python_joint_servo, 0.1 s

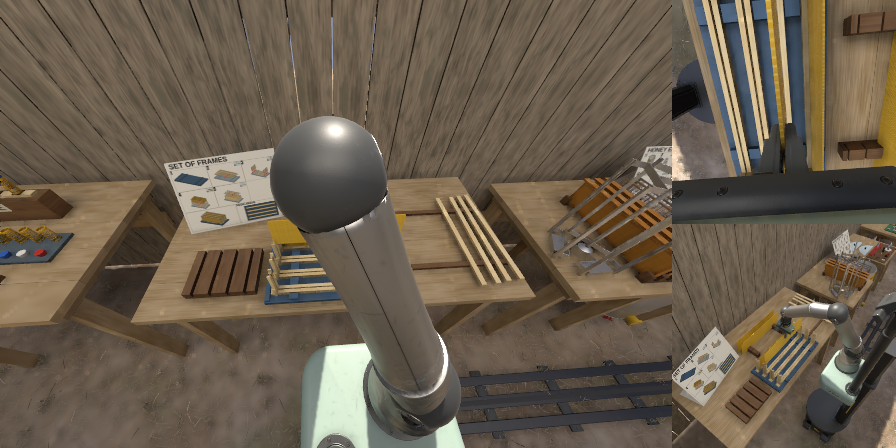R joints -57 26 -52 115 26 52 81, 470 111 216, 0 0 -100, 100 0 0, 3. Torso joints 572. Base. Camera 9 145 761, 64 -4 -77, -6 -100 0
arm.servo_j([-0.995, 0.454, -0.907, 1.999, 0.457, 0.901, 1.413])
arm.gripper.move(0.003)
torso.move(0.572)
base.move(0.000, 0.000, 0.000)

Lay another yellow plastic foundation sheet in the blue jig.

arm.servo_j([-0.987, 0.463, -0.898, 2.006, 0.467, 0.888, 1.404])
arm.gripper.move(0.000)
